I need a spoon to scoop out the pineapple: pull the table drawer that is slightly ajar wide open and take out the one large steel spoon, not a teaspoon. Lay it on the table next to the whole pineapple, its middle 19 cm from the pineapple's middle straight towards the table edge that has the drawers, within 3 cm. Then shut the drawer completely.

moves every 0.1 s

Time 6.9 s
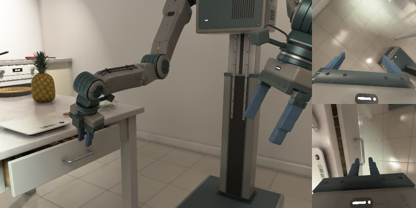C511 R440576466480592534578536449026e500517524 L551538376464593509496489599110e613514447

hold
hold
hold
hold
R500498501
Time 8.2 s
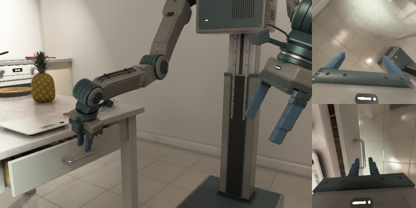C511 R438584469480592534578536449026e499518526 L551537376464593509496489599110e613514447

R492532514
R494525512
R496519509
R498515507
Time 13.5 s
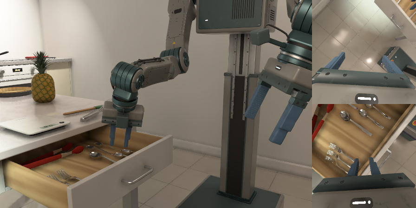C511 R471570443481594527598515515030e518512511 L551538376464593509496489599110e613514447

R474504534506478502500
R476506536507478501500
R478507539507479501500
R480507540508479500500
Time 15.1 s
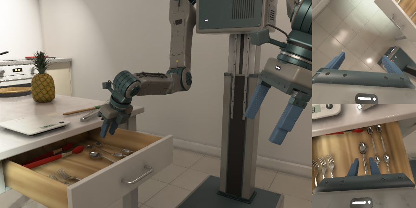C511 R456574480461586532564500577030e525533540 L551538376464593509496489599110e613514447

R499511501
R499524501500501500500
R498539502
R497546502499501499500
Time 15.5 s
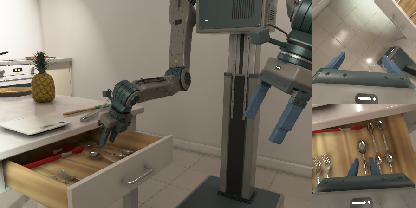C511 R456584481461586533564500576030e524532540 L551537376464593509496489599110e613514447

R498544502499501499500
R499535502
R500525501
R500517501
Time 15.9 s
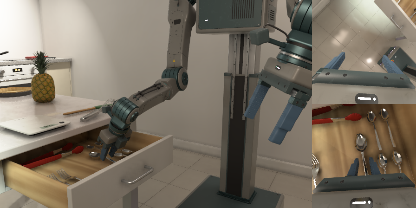C511 R455597481462587533565500576030e521532540 L551537376464593509496489599110e613514447

R500509501
hold
hold
R501499501500500500470
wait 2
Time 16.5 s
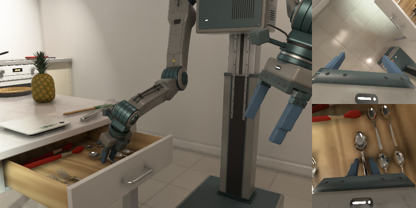C511 R455599481462587532565500576030e521532540 L551537376464593509496489599110e613514447

hold
hold
hold
R500497500
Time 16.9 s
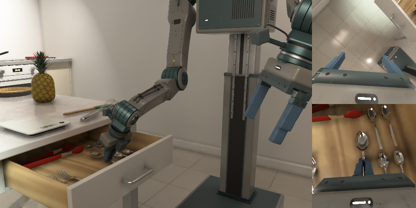C511 R455599481462587533565500576006e521532540 L551537376464593509496489599110e613514447

R500489500
R501477500
R505462498
R509448497
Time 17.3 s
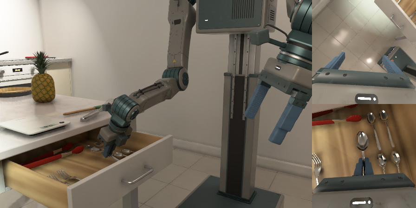C511 R456592481462587532565500576006e522532541 L551537376464593509496489599110e613514447

R511439500
R509436505
R507442508
R505452508
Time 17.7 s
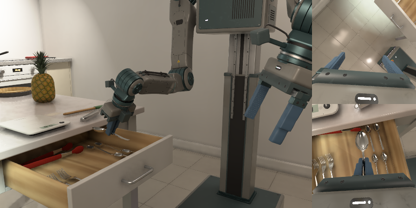C511 R459571481462587532565500576006e528533540 L551537376464593509496489599110e613514447

R503470506
hold
hold
hold
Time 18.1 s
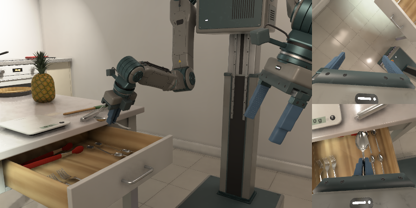C511 R460564482462587532565500576006e529533540 L551537376464593509496489599110e613514447

hold
R498487502499494501500
R495474504499488501500
R491462509499482502500
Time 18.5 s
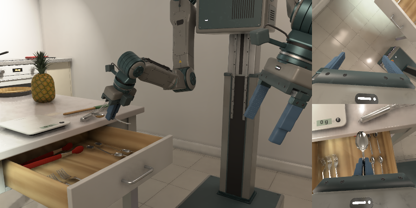C511 R459558483459587528558501581006e530533540 L551537376464593509496489599110e613514447

R486458515499480503500
R477461525499479504500
R468467534499479504500
R461478542500481504500
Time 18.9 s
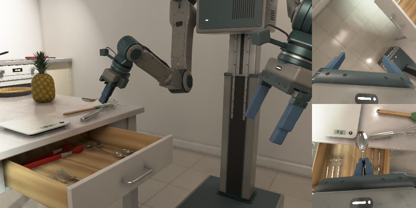C511 R450545491450585515535504594006e527536548 L551538376464593509496489599110e613514447

R457486546500484503500
R456494549500488502500
R456498551500492501500
R458500552501495500500
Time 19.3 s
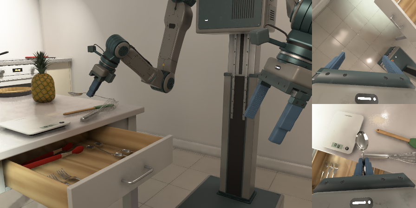C511 R435544509446584508521505598006e508538571 L551537376464593509496489599110e613514447

R459500553501497499500
R460499554501499498500
R461498555501500497500
R462498555501502497500
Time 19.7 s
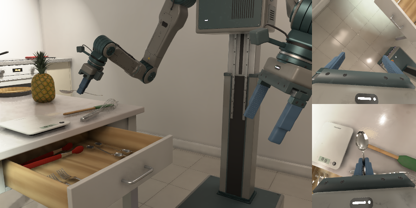C511 R420544528448585508520503598006e487529598 L551537377464593509496489599110e613514447

R463499556501504497500
R463500556501506497500
R464502557501507498500
R465504557502507498500
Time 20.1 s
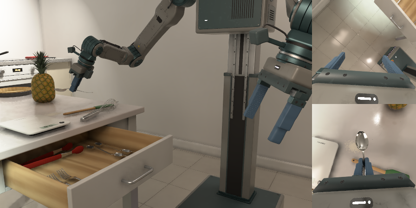C511 R407545548452587513527501596006e471510621 L551537377464593509496489599110e613514447

R466506558502508499500
R466509558502509500500
R467512557502509501500
R468517555502509501500
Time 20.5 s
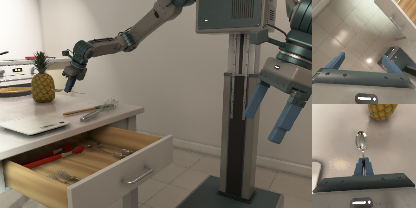C511 R394549568454586520537498593006e463490635 L551537377464593509496489599110e613514447

R471523551501510501500
R478530540499509501500
R487535526498507501500
R495533513498504500500
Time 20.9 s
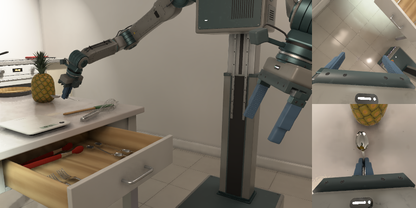C511 R386561581456587524546499589006e463487638 L551537377464593509496489599110e613514447

R499526505
R501518501
R502513500500500501524
hold
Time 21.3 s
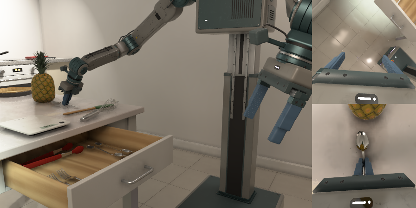C511 R386568582456587524547500588006e467495636 L551537377464593509496489599110e613514447

R502502500
R501499500500500500500
R501499500
hold
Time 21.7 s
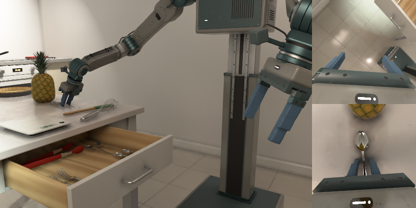C511 R386569582456587524547500588030e467496635 L551537377464593509496489599110e613514447

hold
hold
hold
hold
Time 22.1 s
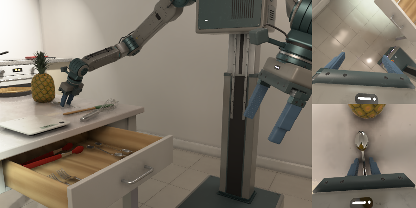C511 R386569582456587524547500588030e467496635 L551537377464593509496489599110e613514447

R502498500
R502497500
hold
hold
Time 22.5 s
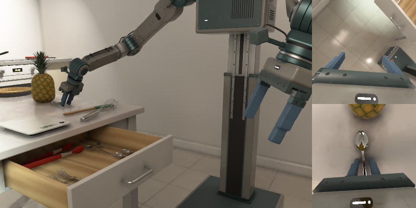C511 R387568582456587524547500588030e467495635 L551537377464593509496489599110e613514447

hold
R502484500
R503469497500500500470
R510459483498500500500
R519459468497500499500
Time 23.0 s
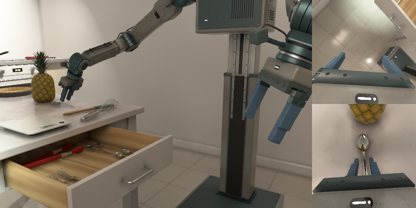C511 R387560580456587523547501588030e464489638 L551537377464593509496489599110e613514447

R528467454494499498500
R532476447492498498500
R535484443491497499500
R535488441490496499500
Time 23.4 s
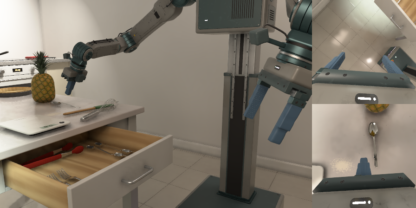C511 R398551562457589515546507589000e464493634 L551537377464593509496489599110e613514447

R536490440489497499500
R535490440489497499500
R535491439489498498500
R535492439489498498500
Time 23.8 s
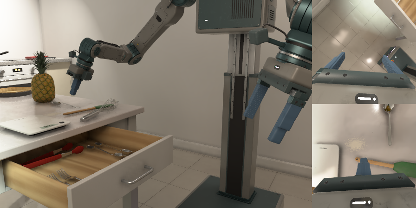C511 R410548541458591502543518589000e470509622 L551537377464593509496489599110e613514447

R535493439489498497500
R534495439489499496500
R534496439490499495500
R534498439491499495500
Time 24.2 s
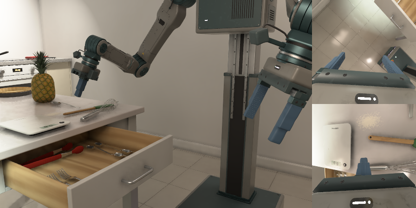C511 R422547519463592489542528586000e479523603 L551537377464593509496489599110e613514447

R535500440492499495500
R535501440493499494500
R535503440494500494500
R535505441494499493500
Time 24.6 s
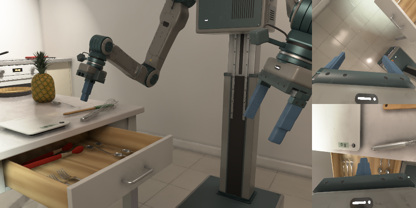C511 R434548497469593480544532584000e492533580 L551537376464593509496489599110e613514447

R535507441495499493500
R535508442495499493500
R535509442495499494500
R535510442495498494500
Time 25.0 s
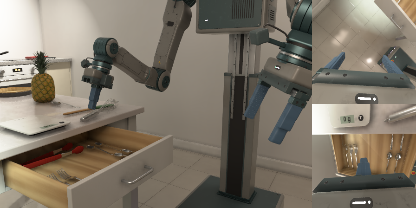C511 R446551476478594474545533583000e504535559 L551537376464593509496489599110e613514447

R535511442496498495500
R534512443497499495500
R534513443497499495500
R533515443497499495500
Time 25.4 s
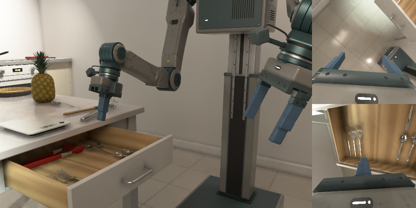C511 R458556455484594471546533582000e515532543 L551537376464593509496489599110e613514447

R533516444498499495500
R533518445499499495500
R533521447500499496500
R532525449502499497500
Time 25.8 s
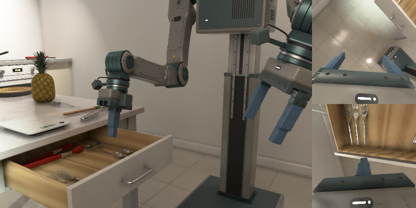C511 R470563434491595469547531582000e521526528 L551537376464593509496489599110e613514447

R529531453503499499500
R525538458505499501500
R515547468506500505500
R504552478507500509500
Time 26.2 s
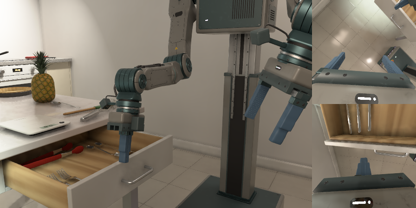C511 R479576418490596475546527585000e521516515 L551537376464593509496489599110e613514447

R492548493506500510500
R484538504505499509500
R477523514503500507500
R472509519501502505500
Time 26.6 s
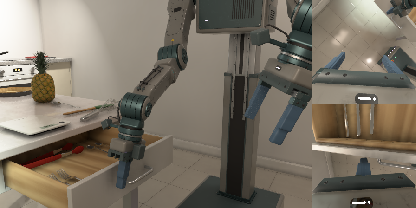C511 R475591417480596482543525587000e516508508 L551538376464593509496489599110e613514447

R465501524498507507500
R459499528496511510500
R452499533496515513500
R450499534495517514500
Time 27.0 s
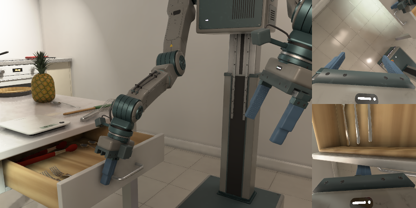C511 R464592424470594482548531582000e515515516 L551538376464593509496489599110e614514447

R450499534495518515500
R450499534495517515500
R451498534495517515500
R451498534495517515500
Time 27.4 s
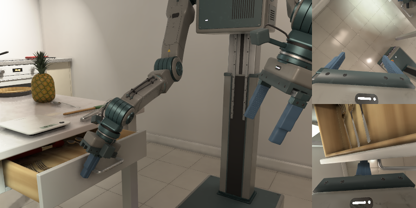C511 R446592436450585485557545569000e513521523 L551537376464593509496489599110e613514447

R452498534495517515500
R452498535495517515500
R453497535495517515500
R453497535495518515500
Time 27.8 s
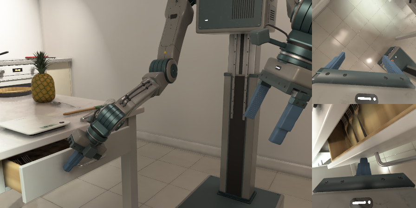C511 R429592447433574492560560553000e508522527 L551537376464593509496489599110e613514447

R455497534495517514500
R457497532496516513500
R466497526497511509500
R476498520498507505500
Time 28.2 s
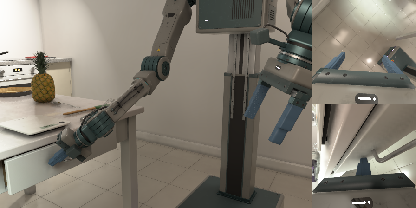C511 R412591460420560504558573536000e500518526 L551537376464593509496489599110e613514447

R484498514
R488498511500501501500
R492498508
hold
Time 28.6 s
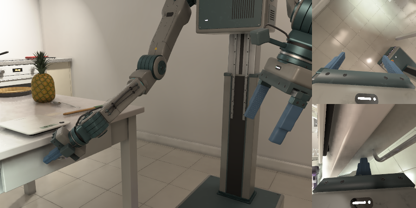C511 R407591463419559506557575534000e497518527 L551537376464593509496489599110e614514447

hold
hold
hold
R508498497
R519496491500500500540
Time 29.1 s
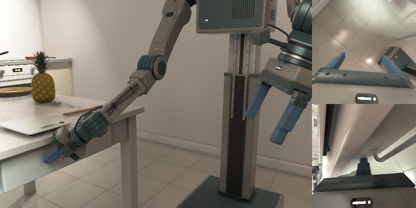C511 R407591463419559506557575534000e497518527 L551538376464593509496489599110e614514447

R534493483500500500540
R543488481500500500540
R547484481500500500540
R547483483500500500540 L501499501
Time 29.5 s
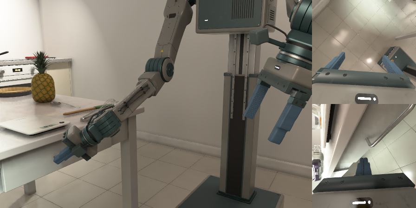C511 R420588457419559506557575534010e507521526 L551537376464593509496489599110e613514447

R541485486500500500540
R532487489500500500540
R519491494500500500540
R508495498500500500539 L500498501
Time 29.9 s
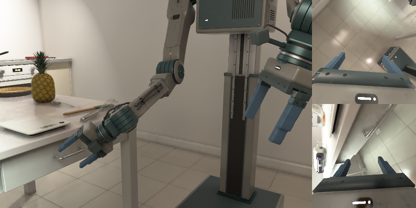C511 R432584452419559506557575534090e516523526 L551538377464593509496489599110e613514447

hold
R500499501
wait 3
R500499501
hold
hold
R499499502
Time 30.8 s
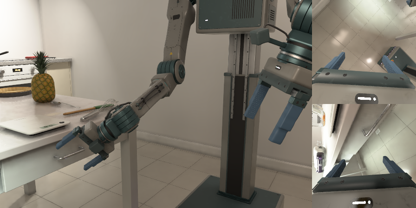C511 R433584452419559506557575534110e516523526 L551537376464593509496489599110e613514447

hold
hold
hold
hold
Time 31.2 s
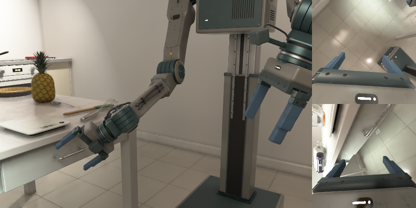C511 R433584452419559506557575534110e516523526 L551537376464593509496489599110e613514447

hold
hold
hold
hold
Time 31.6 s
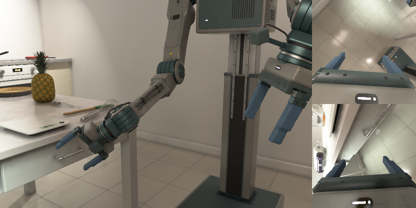C511 R433584452419559506557575534110e516523526 L551537376464593509496489599110e613514447

hold
hold
hold
hold
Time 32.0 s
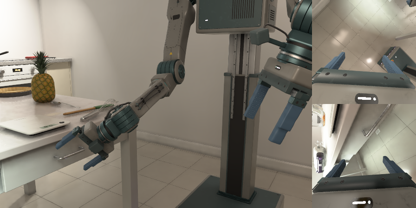C511 R433584452419559506557575534110e516523526 L551537376464593509496489599110e613514447

done
